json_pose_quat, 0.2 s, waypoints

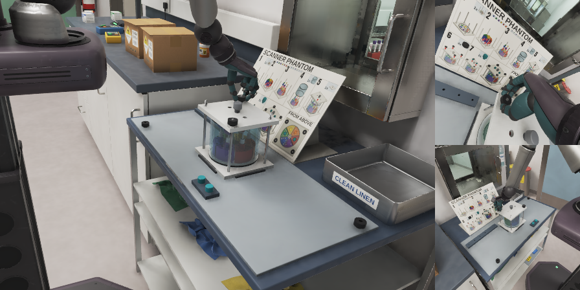R 576 126 957, 6 1 -100, 100 -7 5, 17, tips 14 30 124, 25 61 125, 6 64 125, -10 43 56, -22 41 51. Base. Camera 48 -814 1317, 39 81 -44, 91 -41 6
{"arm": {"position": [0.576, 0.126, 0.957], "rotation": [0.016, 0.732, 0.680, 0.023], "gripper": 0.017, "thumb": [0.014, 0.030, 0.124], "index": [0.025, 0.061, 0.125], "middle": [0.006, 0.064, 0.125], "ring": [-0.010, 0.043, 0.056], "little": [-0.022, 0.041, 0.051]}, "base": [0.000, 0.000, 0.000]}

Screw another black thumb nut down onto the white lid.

{"arm": {"position": [0.574, 0.127, 0.958], "rotation": [0.018, 0.794, 0.607, 0.021], "gripper": 0.003, "thumb": [0.020, 0.056, 0.114], "index": [0.022, 0.047, 0.120], "middle": [0.005, 0.050, 0.119], "ring": [-0.010, 0.044, 0.056], "little": [-0.021, 0.041, 0.051]}}
